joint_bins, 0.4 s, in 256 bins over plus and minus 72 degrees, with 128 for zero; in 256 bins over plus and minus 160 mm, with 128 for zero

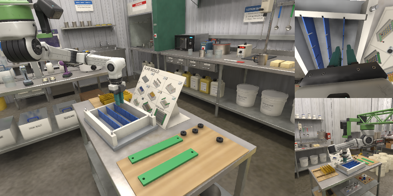R joints -60 76 102 111 -72 -83 17, 714 11 108, 0 0 -100, 94 34 0, 21. Torso joints 526. Base. Camera 385 -888 526, 46 79 -39, 85 -53 -7

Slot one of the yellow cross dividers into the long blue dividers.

108 129 127 123 126 129 119 57 128 128 128 128
